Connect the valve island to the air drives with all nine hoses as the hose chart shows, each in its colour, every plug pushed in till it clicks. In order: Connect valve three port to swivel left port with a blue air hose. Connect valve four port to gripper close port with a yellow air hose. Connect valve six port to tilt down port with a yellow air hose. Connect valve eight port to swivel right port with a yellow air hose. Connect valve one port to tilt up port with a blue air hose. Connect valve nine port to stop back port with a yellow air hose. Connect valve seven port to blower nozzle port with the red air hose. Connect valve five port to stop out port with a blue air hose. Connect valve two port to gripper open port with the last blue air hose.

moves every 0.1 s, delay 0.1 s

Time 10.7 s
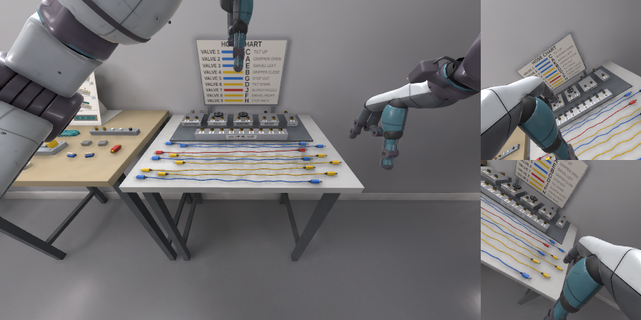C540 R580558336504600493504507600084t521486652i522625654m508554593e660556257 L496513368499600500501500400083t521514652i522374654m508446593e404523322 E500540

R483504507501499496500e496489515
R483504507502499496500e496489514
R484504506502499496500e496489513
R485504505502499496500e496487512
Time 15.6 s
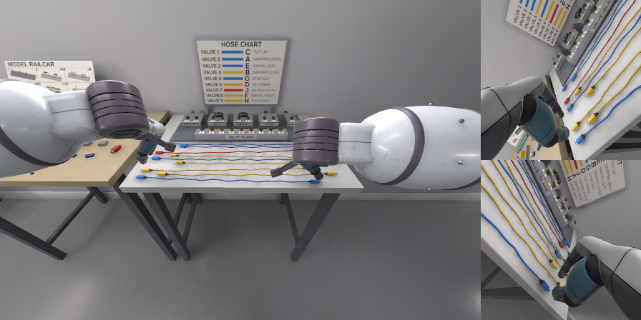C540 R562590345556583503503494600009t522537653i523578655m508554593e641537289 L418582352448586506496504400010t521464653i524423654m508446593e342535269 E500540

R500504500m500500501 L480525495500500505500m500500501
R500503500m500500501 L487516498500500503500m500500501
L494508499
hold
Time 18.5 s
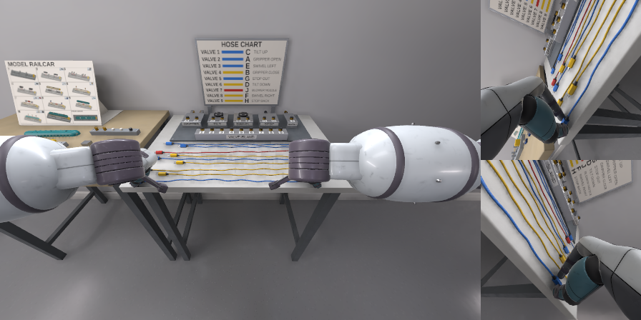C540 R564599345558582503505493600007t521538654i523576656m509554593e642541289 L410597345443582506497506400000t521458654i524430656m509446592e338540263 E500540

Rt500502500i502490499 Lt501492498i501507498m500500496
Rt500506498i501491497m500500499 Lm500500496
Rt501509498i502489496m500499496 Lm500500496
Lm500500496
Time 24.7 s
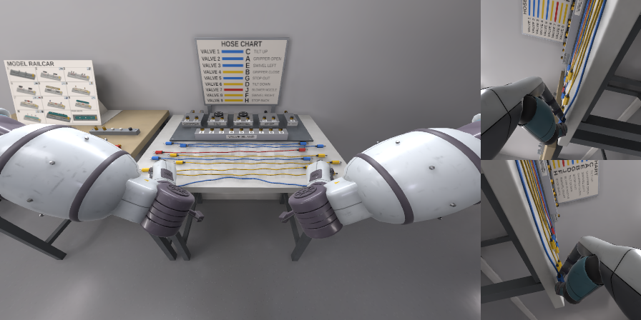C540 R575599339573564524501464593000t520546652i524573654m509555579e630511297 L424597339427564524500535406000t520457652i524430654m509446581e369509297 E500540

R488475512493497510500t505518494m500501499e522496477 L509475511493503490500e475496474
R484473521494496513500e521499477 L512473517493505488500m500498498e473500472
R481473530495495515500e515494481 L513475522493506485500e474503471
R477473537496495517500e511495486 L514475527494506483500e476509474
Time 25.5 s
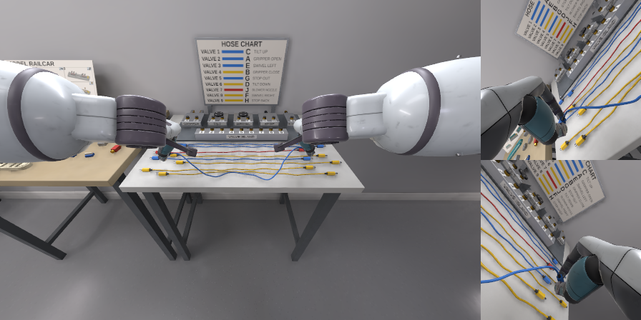C540 R557578363539590518500480598000t521546652i524573654m509556579e641508285 L437577357461591517497517402000t520457652i524430654m509444578e352508279 E500540

R474475541497495519500e498500503 L514476530495507481500t506481493
R475475541497495519500e495502506 L513476531495506481500
R475476542497494518500e493500508 L513477531495506482500
R476476542497494518500 L514477531496506482500
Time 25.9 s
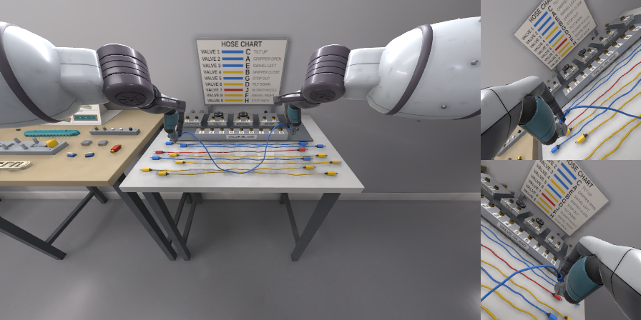C540 R545568381512598514497486599000t521546652i524573654m509556579e639507287 L444567370488599511491510401000t521456652i524430654m509444578e350507276 E500540

R475478542496495519500 L515480531496506481500
R475482543496495519500 L515484532495506481500
R473488544496495518500e482509520 L515489533495506482500
R473496545496494518500e479513523 L516496534494506482500
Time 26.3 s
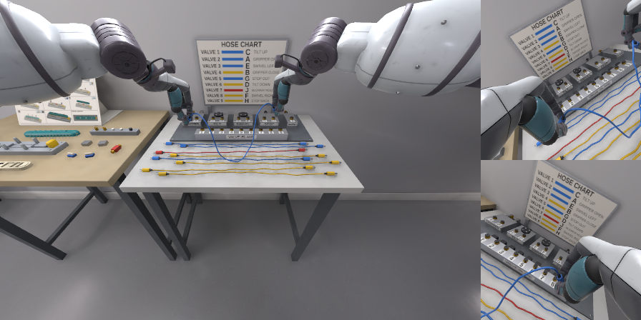C540 R532559401483598506491492599000t521546652i524573654m509556579e631510296 L453558385517598502483505402000t521456652i524430654m509444578e352510281 E500540

R472501546496494519500e478520524 L516502534494506482500
R472505547495495519500e473524527 L517505535494506482500
R472507547495495518500 L517507534494506483500
R471507547496495518500 L518506535494505483500
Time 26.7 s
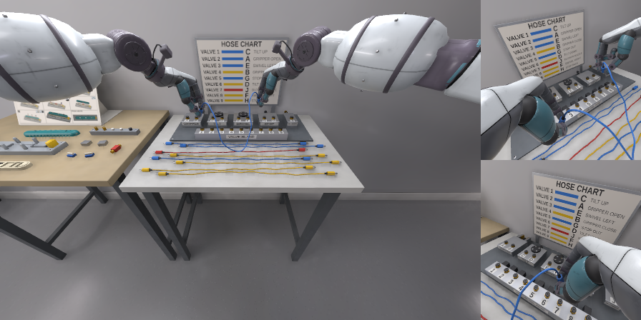C540 R518559420457590496484497599000t521546652i524573654m509556578e618519308 L461559399541591490474501403000t521456652i524430654m509444578e359517290 E500540

R471508546496495518500 L518507534494505482500e521528526
R471508546495495518500 L518507534494506482500e524530526
R472510543495496516500 L516509531495505484500
R475515538496497514500 L515514527495504486500
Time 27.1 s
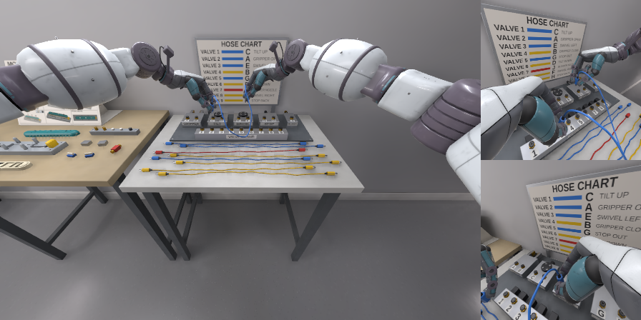C540 R507560437439578486477500597000t521546652i524573654m509556578e603530318 L469560411559578479467500406000t521456652i524430654m509444578e367526299 E500540

R481520527498498510500 L512519520496503490500
R488526516499499506500 L508524512498502494500
R494529508t505519494e483515505 L505527506
R496529505e491512501 L503528503
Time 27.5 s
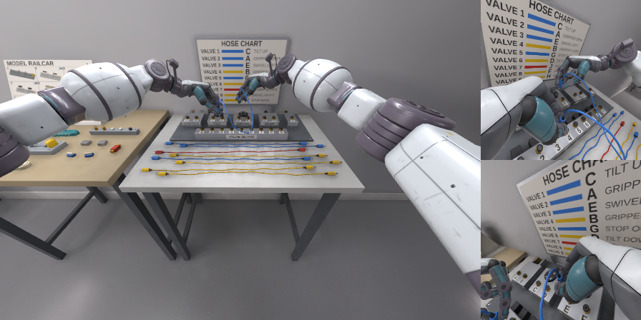C540 R500569447430569481474500597000t521546652i524573654m509556578e583541325 L473568418567569472463499407000t521456652i524430654m509444578e376538307 E500540

R498524504 L502523502
R498516502 L501517501
R499508501 L500508501
R499503500 L500503500
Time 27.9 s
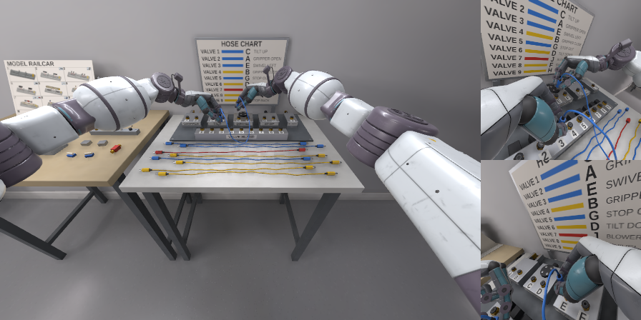C540 R499578449430569481474500597000t521546652i524573654m509556578e579546326 L474577419567569473463500407000t521456652i524430654m509444578e378544308 E500540

Lt506481494
hold
hold
hold
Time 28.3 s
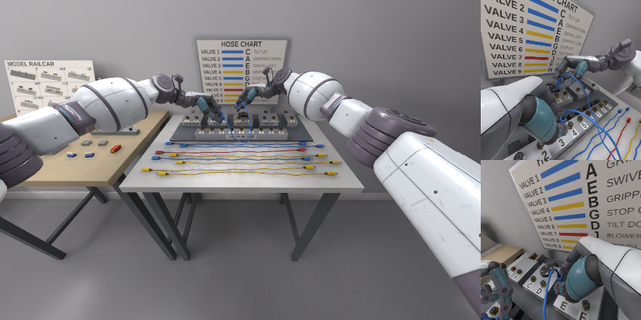C540 R499578449430569482474500597000t521546652i524573654m509556578e579546326 L474578419567569473463500407000t521457652i524430654m509444578e378545308 E500540

hold
Rt506519493
hold
hold
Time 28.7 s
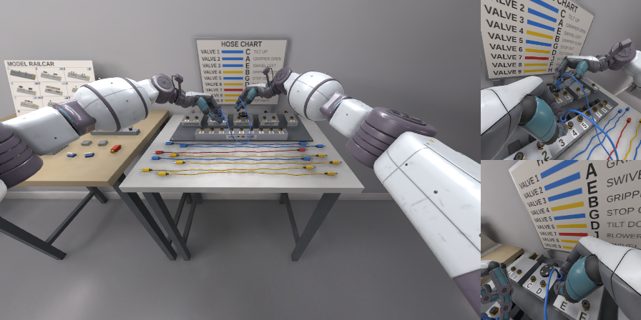C540 R499578449430569482474500597000t522546652i524573654m509556578e579546326 L474577419567569473463500407000t521457652i524430654m509444578e378545308 E500540

hold
hold
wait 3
R502503499499500500500 L500501500
R503506498498500499500 L501502499499500500500e500497500
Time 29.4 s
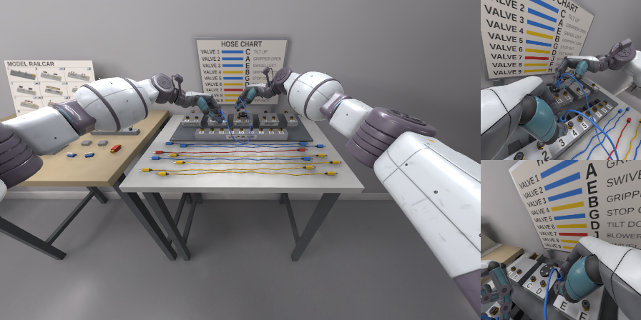C540 R499578449430569481474500597000t522546652i524573654m509556578e579546326 L474578419567569473463500407000t521457652i524430654m509444578e378545308 E500540

R503509498498500499500 L501504499e500497500
R502508499498500499500 L501505500499500500500
R502508499 L500505500
R500506500 L500503500
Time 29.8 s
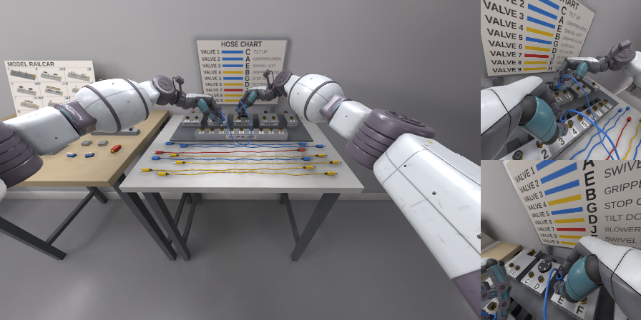C540 R500582448431569479474503597000t522546652i524573654m509556578e579547326 L474580419567569472463498407000t521457652i524430654m509444578e378544308 E500540

R500504500
hold
hold
hold
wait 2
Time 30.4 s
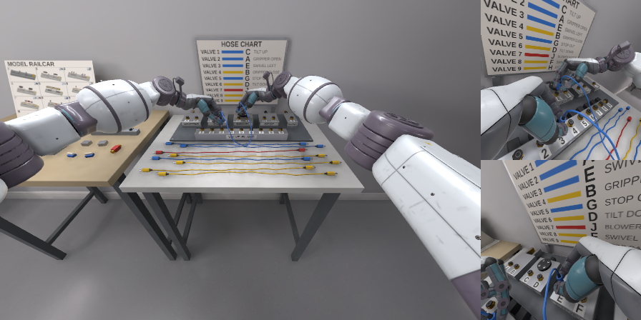C540 R500583448431569479474503597000t522546652i524573654m509556578e579548326 L474580419567569472463498407000t521457652i524430654m509444578e378545308 E500540

R501501500 L499501500
R501502500 L499503500
R500503500 L500504500
R499504500 L500504500
R500505500 L500504500
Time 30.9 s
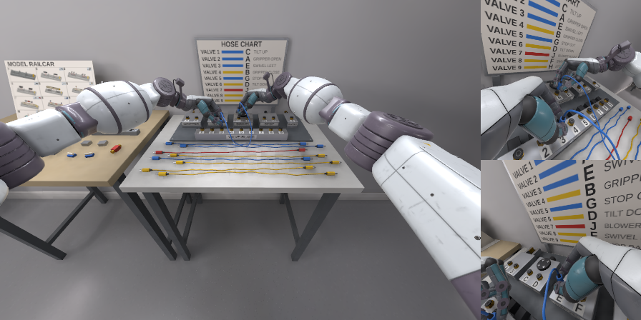C540 R500584448431569479474503597000t522546652i524573654m509556578e579549326 L474581419567569472463498407000t521457652i524430654m509444578e378545308 E500540

R500505500 L500504500
R500505500 L500505500
hold
hold
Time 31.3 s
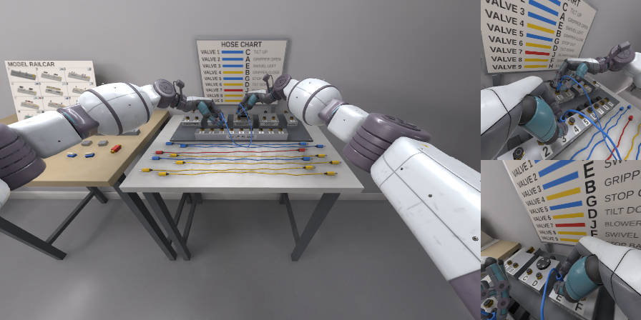C540 R500585448431569480474503597000t522546652i524573654m509556578e579549326 L474582419567568472463499407000t522457652i524430654m509444578e378546309 E500540

hold
R500504500501500498500t505525490i505474489 L501504499501500502500t506474490i504524490
R499505500502500496500t505527489i505473488 L501505499502500503500t506472489i505526489
R499506500501500496500t505528488i504471487 L501506500t506471488i505527488
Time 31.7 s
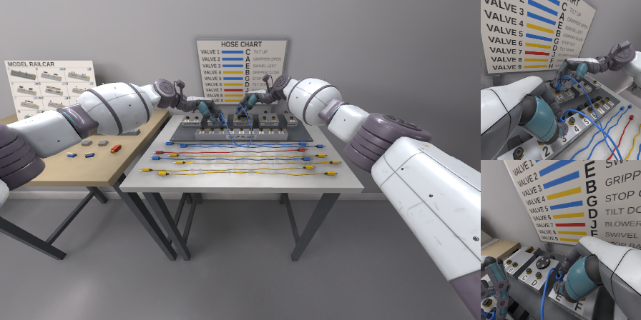C540 R500586448432571480474502597000t523546652i528573654m509556578e579549326 L474582419566570473463499407000t522457652i524430654m509444578e378546308 E500540

R499508501 L501509500
R499511502 L500511501
R501512502 L500511501
R501513501 L501512501
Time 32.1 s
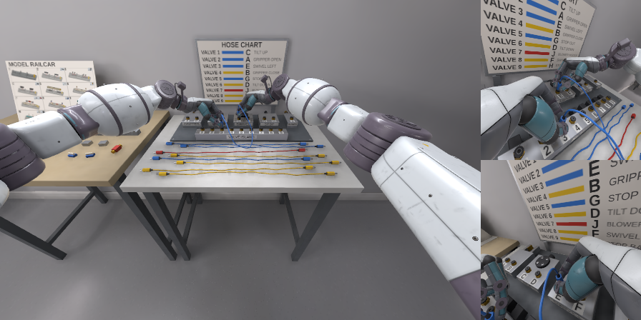C539 R500587449434572481474502597000t523546652i524573654m509556578e579549327 L474584420566570474463500407000t523456652i526430654m509444578e378547309 E500540

R501515501 L501513501
R501517502 L500514501
R501517502t502528488i505472488 L500515501
R500514502 Lt502472488i504528487
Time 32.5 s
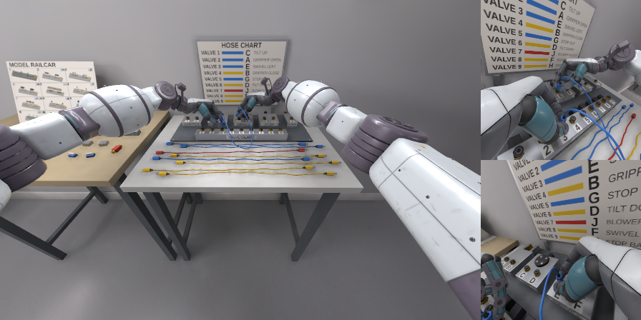C539 R500588449433572481474501597000t523546652i525573654m509556578e578551327 L474585420566571474463500407000t523456652i526430654m509444578e378548309 E500540

hold
hold
hold
R500508501 L501507502
R500504501t500522491i501478491 L501504502t502478492i503521491
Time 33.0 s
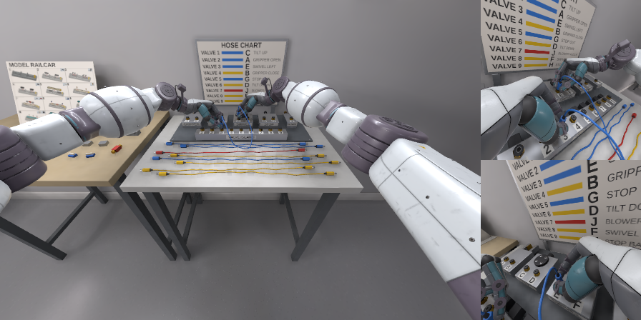C539 R500588449433572481475502597000t524546652i527573654m509556578e578551327 L474585420566570474463500407000t523456652i525430654m509444578e378548309 E500540

R499503501t500507498i500492498 L501504501t501492498i501507498
Rt501500500i501500500 Lt501500500i500499500
Rt501500500i501501500
Rt501500500 Lt500500499i500499500
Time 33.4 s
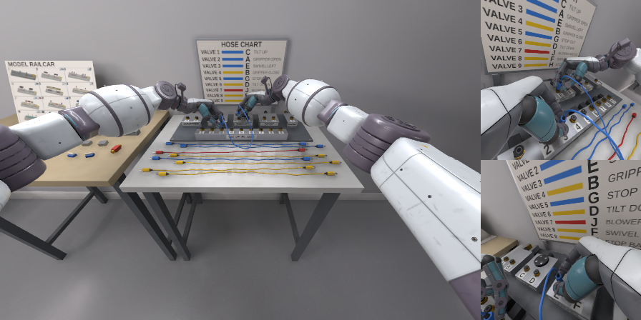C540 R500588448434573481475502597000t524544653i527574655m509556578e579550326 L474585419566571474463500407001t523458652i525428654m509444578e378547308 E500540

Rt500500499i500501500 Li500499500
Rt500498500i500502500 Lt500502500i500497500
Ri500503500 Lt499502500
Rt500498500i500502500
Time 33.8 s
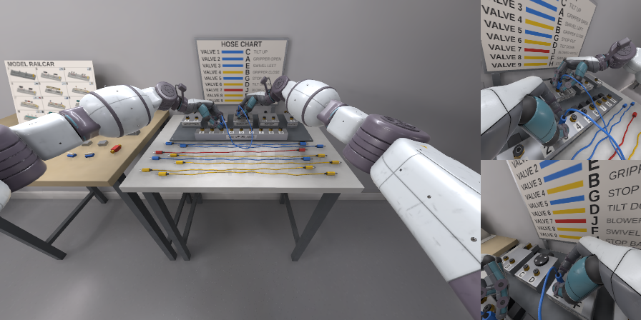C540 R500589448434573481474503597004t524542653i527577654m509556578e579550326 L474585419566571473463499407005t523460652i525426654m509444578e378547308 E500540

Ri500499500
R501499500t500498500m500499502 L500499500i499499500m500501504
R503496501t498497500i498500500m500499507 L497496501t500501501i499498501m500502508
R505492501i497502500m500500507 L494491503t499501501i498497501m500502509
R509484501t498497500m500500507e506489500 L489484505t499501501m500501509e500489501
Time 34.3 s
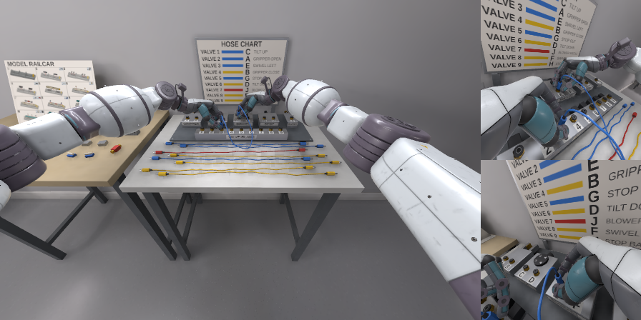C540 R501587448434573481474503597006t523540653i526576654m509555583e579549326 L474584419566571473463499407006t522462653i524423655m509446584e378547308 E500540

R513476500t499498501m500500507e510485498 L485477506m500500503
R516466497m500498505e514482498 L482469507i500499500m500500503
R517461493i499501500m500499504e519481496 L482465507500500501500m500499503
R520462488500500498500e528480491 L482464504500500502500
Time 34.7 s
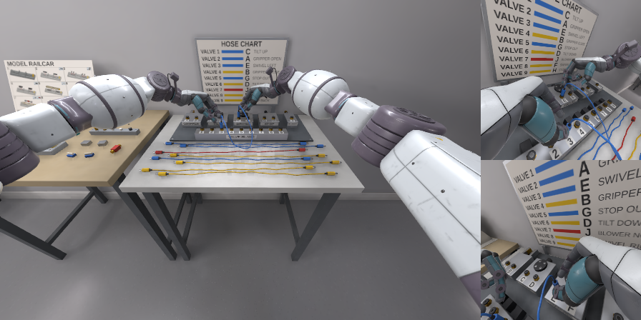C540 R507576448434573481475502597009t522537653i524578655m509554591e585542325 L467573422566571474463499407008t521462653i523422655m509446590e377540308 E500540

R522467482501501496500e536478490 L484466498501499504500
R526477473501501491500 L484476488502498508500
R529488464502502487500 L485486477502497512500
R531495458503503484500 L485495470503496516500
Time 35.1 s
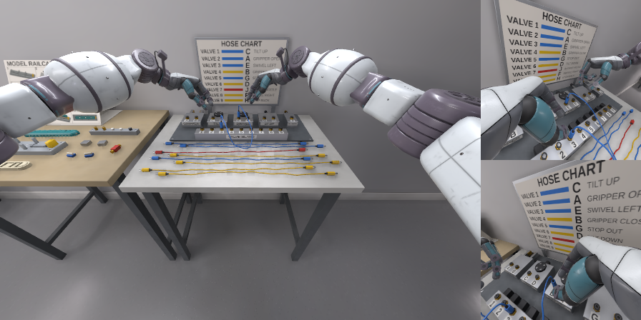C540 R515564440439578483476503597009t522537654i523579655m509554592e599534320 L460562421561575476465498406008t521462653i524421655m509445593e374532305 E500540

R532499455503503483500 L486499466504495517500
R532500455502502482500e542471470 L487501465503495518500e475470474
R532501456502502482500e536471471 L486502465503496518500e481471476
R532501456502503482500e532474471 L486502465503496518500e484473477
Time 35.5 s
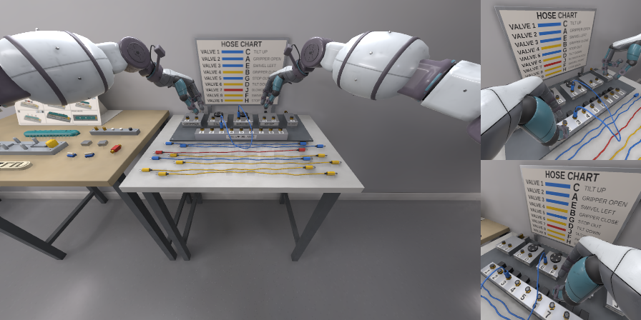C540 R530564422459591490482503598009t522537654i523579655m509554592e621523307 L453562407543589484473495404008t521462653i524421655m509445593e362521295 E500540

R532502456502503482500 L487503465503495519500
R531501456502502481500 L488502466503495519500
R532501456502503481500 L487502466503496518500
R532502456502503481500e521484473 L487503466502496518500
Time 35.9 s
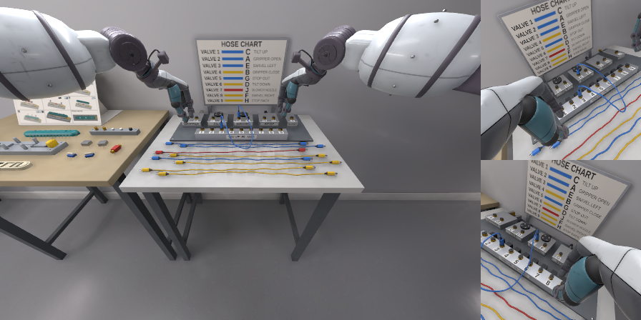C540 R546565400487599496488502599009t522537654i523579655m509554592e637513291 L445563391515599492483495402008t521462653i524421655m509445593e354510283 E500540

R531503457502503481500e518485475 L487504466502495519500
R530505458502503482500e517492477 L488505466503495519500
R530509459501503482500e514494480 L488509467503495519500
R528519462501503481500 L488518469502495519500e500502501
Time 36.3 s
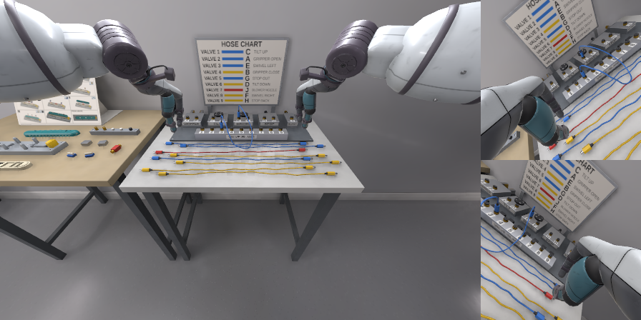C540 R559566383510599501493500600009t522537654i523579655m509554592e644510282 L439565378492600497491497400008t521462653i524421655m509445593e352506279 E500540

R526528465502503482500 L489526471502495519500e502510507
R524537468502503482500 L489535473502495519500e506508511
R523539470501504482500 L491538474502495519500e509503514
R522539471501504483500 L491537475502495518500e514503518
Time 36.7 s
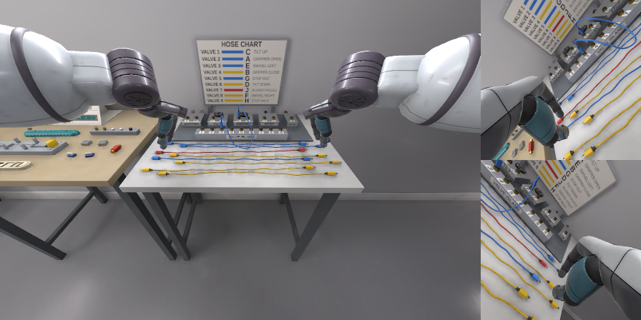C540 R573578365538592504498497600009t522537654i523579655m509554592e649512275 L432577363463593501500501400008t521462653i524421655m509445593e353508281 E500540

R521536472502503484500 L492535477502496517500e515506520
R515527479501502488500 L494527482501497513500e513505517
R509518487500501492500 L496518489500497509500e511504514
R505509494500501495500 L498509495e507500508
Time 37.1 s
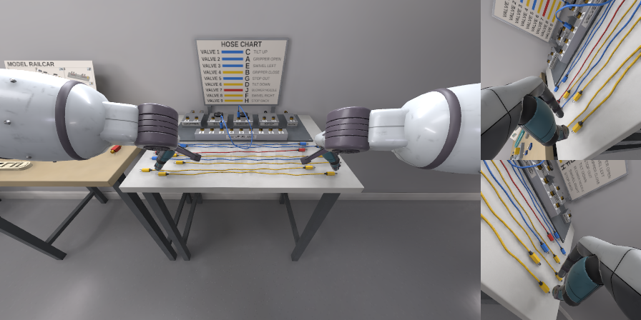C540 R581590355554584505500494600009t522537654i523579655m509554592e650515275 L429588355446584502505505400008t521462653i524421655m509445593e356510286 E500540

R501503499 L499504498499500502500e503500503
hold
hold
R500508499 L500508499
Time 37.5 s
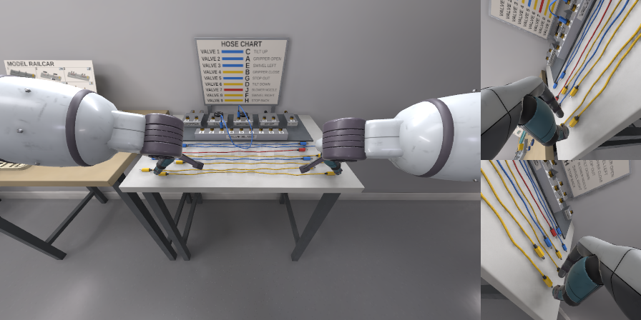C540 R582592354557582504501494600009t522537654i523579655m509554592e650516276 L428590353442582501505505400008t521462653i524421655m509445593e358510287 E500540

R500514498 L500515498500501500500
R500514495 L499515496
R499510492 L499510492500501500500
R500507489 L500507489
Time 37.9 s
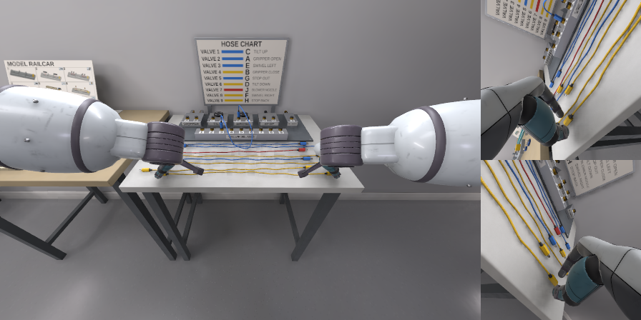C540 R582597352557582504501494600009t522537654i523579655m509554592e650519276 L428595352442582501505505400008t521462653i524421655m509445593e357513287 E500540

R500505489 L501505489
R500505493 L500504492e501500500
R500504497 L500504496
R500504499
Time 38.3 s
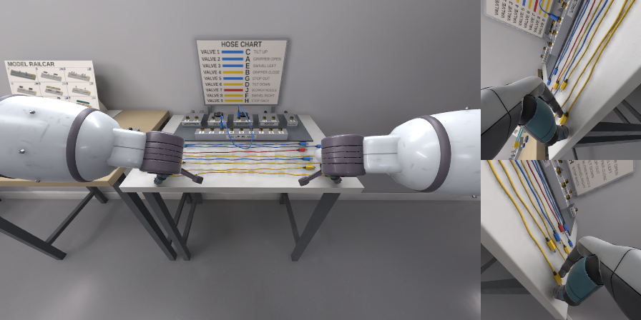C540 R582599349557582505501494600007t520539653i523579655m509554592e651520276 L428597348442582502504505400008t521462653i523421655m509445593e357514288 E500540

Lt501501500
R501503500t502497500 Lt502502500
Rt502500500i500499500 Lt502499500i500502500
Rt502503501i501496501 Lt501496500i500506500
Rt502502501
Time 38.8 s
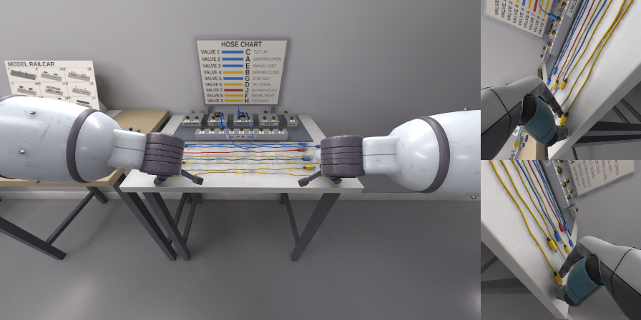C540 R582599349557582504501494600007t520539652i523579655m509554592e651520276 L428598348442582502504505400008t520462653i523421655m509445593e357514288 E500540

Rt502503501i501494500 Lt501496500i501507499
Rt502505500i501492499 Lt501497500i501503499
Rt502506500i501491499 Lt500497500
Rt502506500 Lt501496500
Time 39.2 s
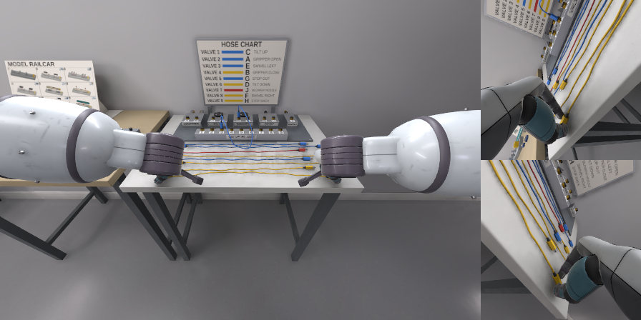C540 R582599349557582505501494600001t520543654i524574656m509554592e651520276 L428597348442582502504505400001t521457653i524426655m509445593e357514288 E500540

Rt502503499i501496499
Rt502506498i501493498m500501498 Lt501500500
Ri501492497m500500496 Lt501497499i501505499m500500499
Rt502508498i502491497 Lt501496498i501507498m500501496
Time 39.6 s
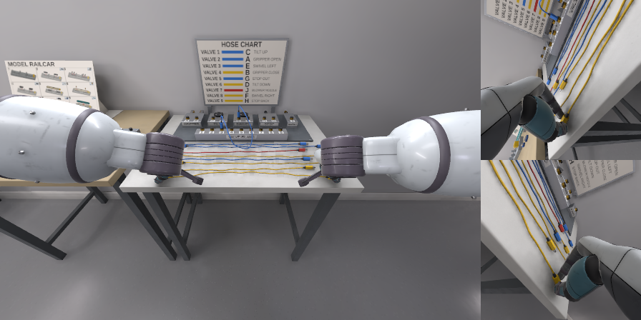C540 R582599349557582505501494600000t520544654i524573656m509554592e651520276 L428597348442582502504505400000t521455653i524425655m509445593e357514288 E500540

Rm500500496
Rm500500496 Lt501496499m500500496
Lm500500496
Rm500500497 Lm500500496
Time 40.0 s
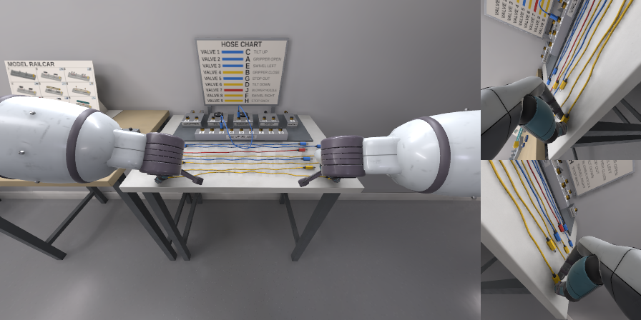C540 R582599349557582505501493600000t520545653i524572655m509554586e651520276 L428598348442582502504505400000t521455652i524427655m509446589e357514288 E500540

R500504499 L499502499m500500496
R498504495m500501498 L497502496500501500500
R495504490 L495502492m500499498
R491504485 L492502488499502500500
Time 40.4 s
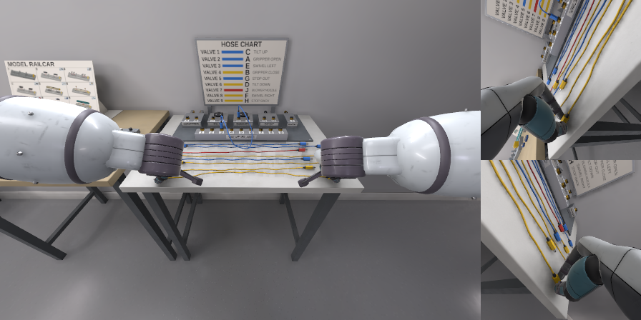C540 R581599347558582505501493600000t520545653i524573655m509555583e650520276 L427598347442582503503506400000t521454653i524427655m509446583e355515286 E500540

R488504483499499500500e495498506 L490502486499503500500
R490504486 L491502488
R494504492t501504499i501493498 L495502493t501497499i501504499
R498504497t500501500i500498500 L498502498t500499500i500501500
